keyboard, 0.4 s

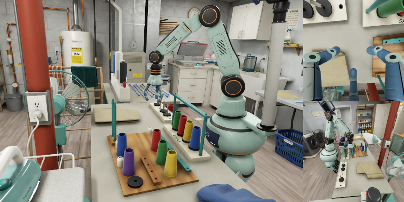R 35 345 1180, 1 100 1, -32 1 -95, 69, tips 0 -42 147, 37 21 147, -36 21 146. Base. Camera 525, 2 29 96, 100 -5 0

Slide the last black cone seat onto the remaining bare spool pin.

> a12 f4 s98 e1
